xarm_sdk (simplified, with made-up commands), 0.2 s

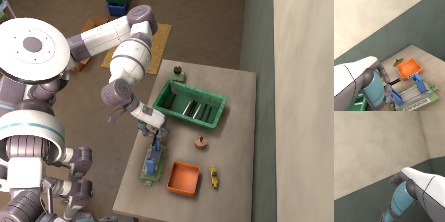R 404 -606 328, 85 4 -53, 27 -90 35, 119, tips 21 -14 152, 30 130 154, 6 130 155. L 548 -174 137, 11 -5 -99, -95 30 -12, 0, tips 24 -46 133, 27 -71 135, 9 -55 79. Base. Camera 488 -842 1122, 10 62 -78, 99 -15 0
right.set_servo_cartesian([404.1, -606.2, 327.5, 146.9, -50.5, 43.1])
right.set_gripper_position(850)
right.move_thumb(21.3, -13.6, 151.9)
right.move_index(30.0, 129.6, 153.6)
right.move_middle(5.7, 130.2, 154.5)
left.set_servo_cartesian([547.7, -174.1, 137.3, -173.0, -1.1, -107.5])
left.set_gripper_position(0)
left.move_thumb(24.1, -45.8, 132.9)
left.move_index(27.2, -70.6, 134.7)
left.move_middle(8.7, -55.2, 79.3)
base.move(0.0, 0.0, 0.0)

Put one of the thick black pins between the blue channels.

right.set_servo_cartesian([403.9, -606.1, 328.1, 146.8, -50.6, 43.3])
left.set_servo_cartesian([532.1, -206.9, 128.8, -174.3, -1.0, -107.0])
left.move_thumb(24.7, -49.2, 131.3)
left.move_index(28.1, -67.4, 132.9)
left.move_middle(8.7, -55.2, 79.2)
base.move(0.1, 0.2, 0.0)
